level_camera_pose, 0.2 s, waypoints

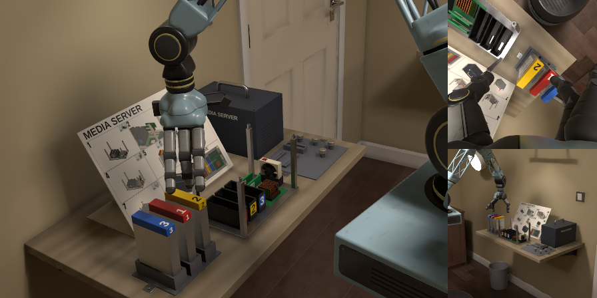R -116 564 1038, 3 100 0, -4 0 -100, 117, tips 0 -71 176, 30 125 157, 0 69 179, -30 123 159. Base. Camera 796, -4 46 89, 100 8 0
R471641509503600500496500400117t500500500i500500500m500500500r500500500 B500500500

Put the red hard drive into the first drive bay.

R467641504502600500530499405117t500499500r500503497
